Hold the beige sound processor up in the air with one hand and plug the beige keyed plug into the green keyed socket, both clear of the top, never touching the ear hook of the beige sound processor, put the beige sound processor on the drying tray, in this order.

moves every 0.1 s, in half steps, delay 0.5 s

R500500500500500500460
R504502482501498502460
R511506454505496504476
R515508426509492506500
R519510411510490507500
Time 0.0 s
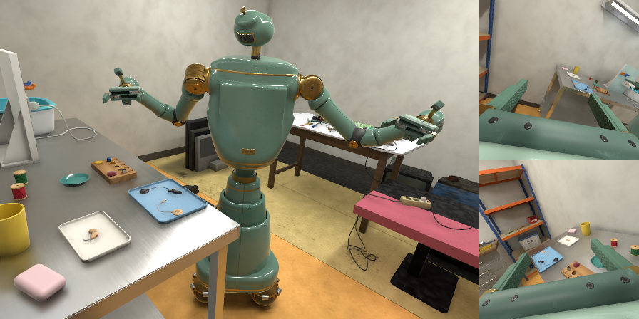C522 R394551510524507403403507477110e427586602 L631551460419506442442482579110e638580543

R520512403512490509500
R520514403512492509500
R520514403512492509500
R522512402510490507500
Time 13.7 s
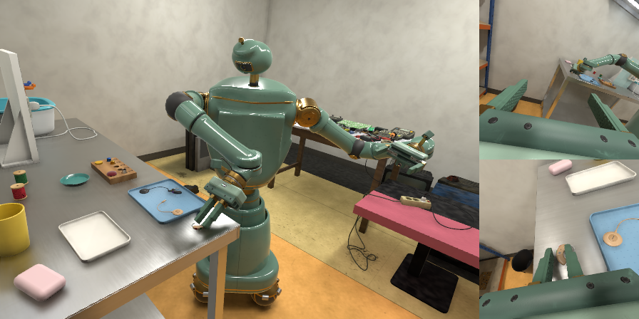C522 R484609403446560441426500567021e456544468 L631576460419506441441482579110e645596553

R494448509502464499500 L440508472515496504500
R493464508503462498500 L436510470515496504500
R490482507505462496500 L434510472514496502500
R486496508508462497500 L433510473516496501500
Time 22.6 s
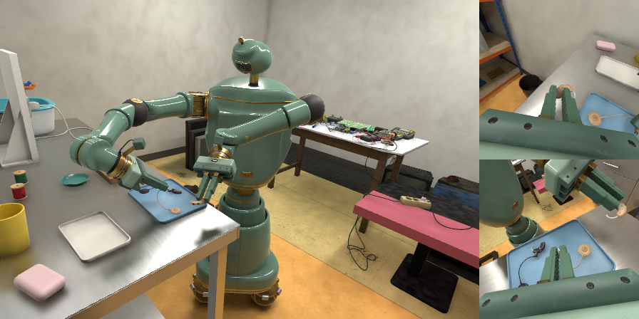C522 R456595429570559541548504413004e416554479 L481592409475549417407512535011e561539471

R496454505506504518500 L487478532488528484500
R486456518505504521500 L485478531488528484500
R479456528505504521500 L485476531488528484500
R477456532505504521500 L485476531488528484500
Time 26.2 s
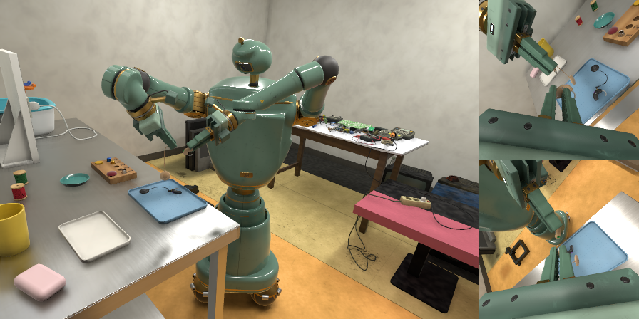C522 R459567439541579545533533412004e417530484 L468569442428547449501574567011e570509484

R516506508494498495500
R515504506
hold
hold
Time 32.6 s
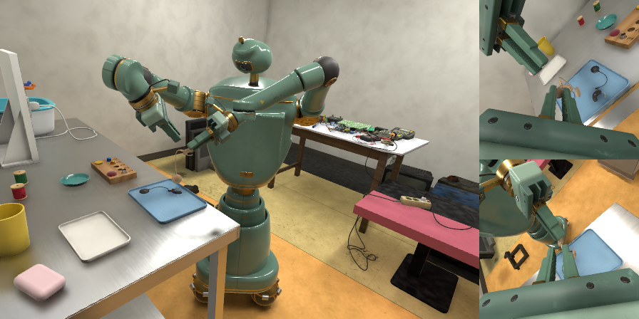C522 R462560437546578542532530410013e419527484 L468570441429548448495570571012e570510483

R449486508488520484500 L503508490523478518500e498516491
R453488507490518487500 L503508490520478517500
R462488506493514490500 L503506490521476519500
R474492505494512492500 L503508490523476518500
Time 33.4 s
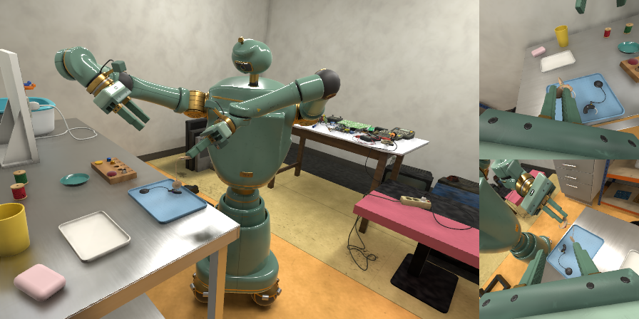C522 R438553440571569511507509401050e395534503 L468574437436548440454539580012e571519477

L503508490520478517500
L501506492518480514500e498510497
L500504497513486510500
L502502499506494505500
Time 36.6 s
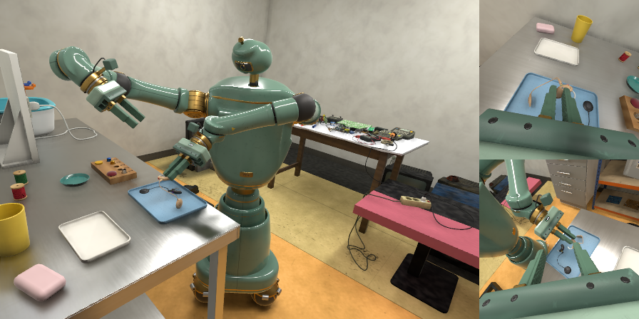C522 R435552440574567506503506400050e392536507 L452590433443554438425497566011e554539473

L501526502
L501522502
L501518502
L501514502
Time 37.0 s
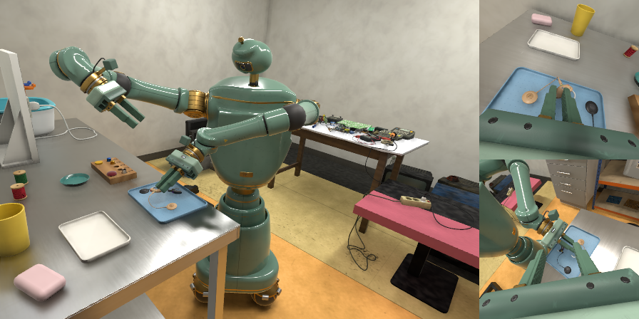C522 R435552440574567506503506400050e392536507 L447600432443554438425497566011e548547474

L501510502
L501506502
hold
hold
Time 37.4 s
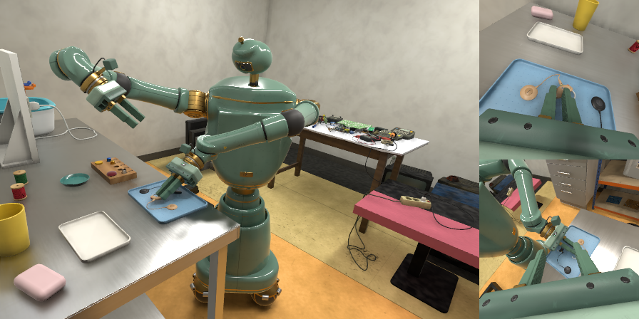C522 R435552440574567506503506400050e392536507 L447606432443553438425497566011e547552474

hold
hold
L501504502502500499510
L501504502502498499508
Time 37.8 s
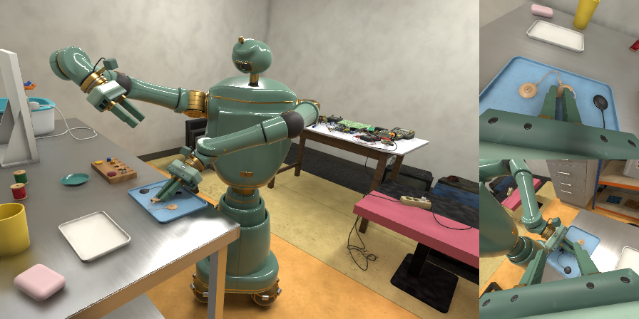C522 R435552440574567506503506400050e392536507 L447607432443553437425497566011e547554474

hold
L500504500
L501500502
L508490507
L512470513e515466496
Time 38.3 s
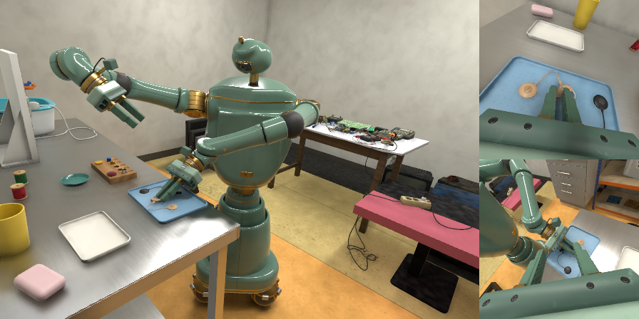C522 R435552440574567506503506400050e392536507 L447607432443553437425497566021e547554474

L519446523e522448496
L525430527e530440497
L529420526e534436499
L529418526e535434504
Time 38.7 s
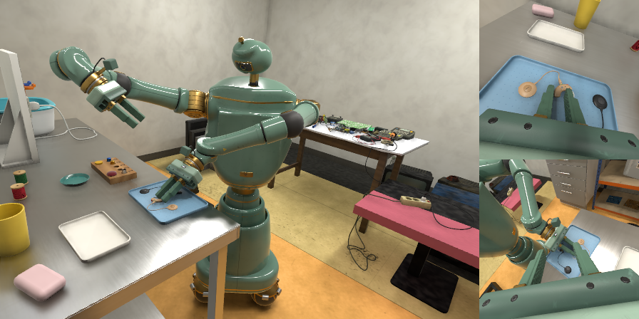C522 R435552440574567506503506400050e392536507 L448607432444553437424497565019e547553474

L527416527e533436508
L526420525500502500530e532440509
L522430523e527446513
L516448515e517464510
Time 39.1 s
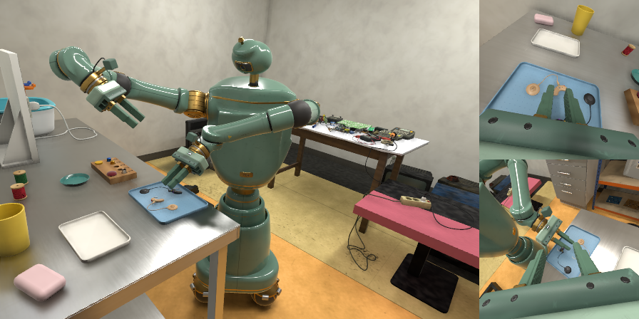C522 R435552440574567506503506400050e392536507 L453593437444553437424497565019e553541473

L508472507
hold
hold
hold
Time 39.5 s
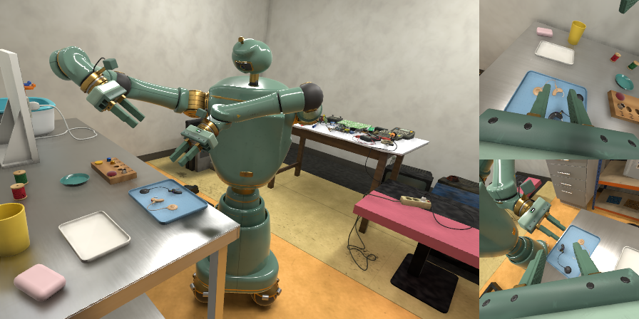C522 R435552440574567506503506400050e392536507 L458579442443553437425497566046e559530474

hold
hold
hold
hold
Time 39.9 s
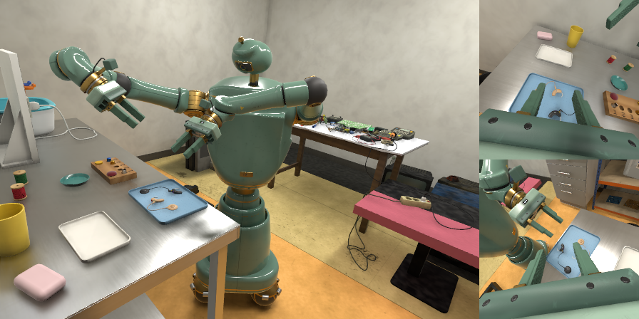C522 R435552440574567506503506400050e392536507 L460574443443554437425497566049e561526476

hold
hold
hold
hold
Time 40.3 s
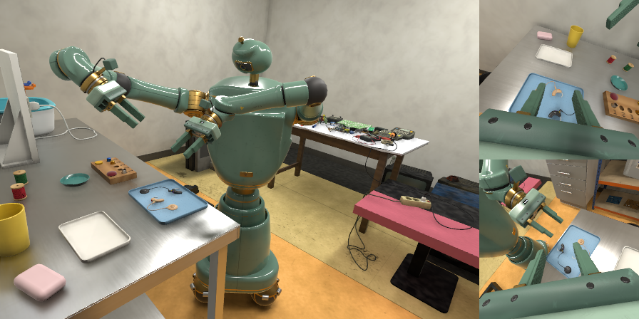C522 R435552440574567506503506400050e392536507 L460574443443554437425497566049e561526476

hold
hold
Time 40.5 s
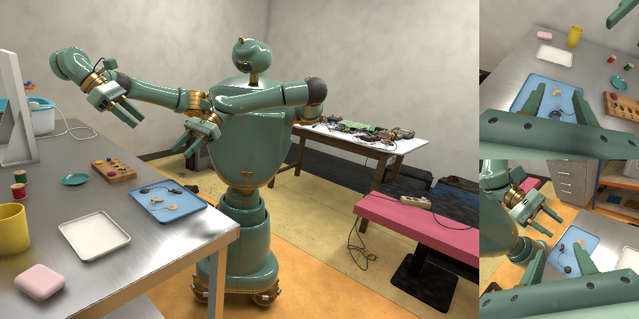C522 R435552440574567506503506400050e392536507 L460574443443554437425497566049e561526476

hold
hold
hold
hold
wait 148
done
